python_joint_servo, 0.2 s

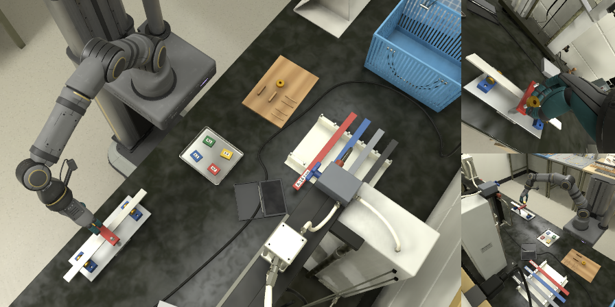R joints 69 32 -11 72 45 69 -85, 280 -463 72, 1 0 -100, 99 -11 1, 21, tips 13 22 105, 20 55 106, 5 56 105. Torso joints 518. Base. Camera 726 -457 1222, -23 29 -93, 79 61 0
arm.servo_j([1.205, 0.564, -0.193, 1.250, 0.781, 1.211, -1.491])
arm.gripper.move(0.021)
arm.move_thumb(0.013, 0.022, 0.105)
arm.move_index(0.020, 0.055, 0.106)
arm.move_middle(0.005, 0.056, 0.105)
torso.move(0.518)
base.move(0.000, 0.000, 0.000)

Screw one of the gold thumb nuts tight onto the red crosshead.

arm.servo_j([1.220, 0.553, -0.182, 1.299, 0.812, 1.177, -1.540])
arm.gripper.move(0.006)
arm.move_thumb(0.014, 0.029, 0.104)
arm.move_index(0.019, 0.051, 0.105)
arm.move_middle(0.005, 0.054, 0.104)
